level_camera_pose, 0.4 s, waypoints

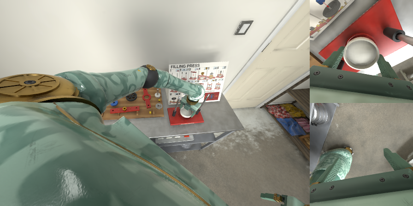R 549 638 -115, 0 100 0, 77 0 -64, 110. L 221 621 369, 0 100 0, 72 0 -70, 83. Base. Head 40 55. Camera 1482, 0 82 58, 100 0 0
R637659221500600500577500436110 L555655342500600500572500430083 B500500500 E500500

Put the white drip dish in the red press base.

R637660221 L555658342500600499572499431071
